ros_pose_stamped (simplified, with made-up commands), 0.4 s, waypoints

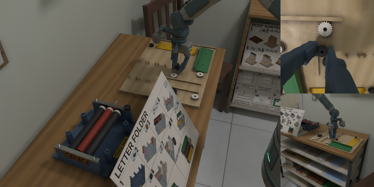R 605 -360 35, 6 -2 -100, 97 -25 6, 23. Base. Camera 345 720 816, 29 -70 -65, -93 -36 -3
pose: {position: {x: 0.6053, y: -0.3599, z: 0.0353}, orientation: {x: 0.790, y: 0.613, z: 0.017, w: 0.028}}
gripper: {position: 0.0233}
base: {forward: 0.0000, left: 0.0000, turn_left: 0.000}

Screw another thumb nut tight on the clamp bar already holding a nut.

pose: {position: {x: 0.6152, y: -0.3170, z: 0.0650}, orientation: {x: 0.588, y: 0.809, z: 0.007, w: 0.025}}
gripper: {position: 0.0119}
base: {forward: -0.0002, left: -0.0001, turn_left: 0.000}
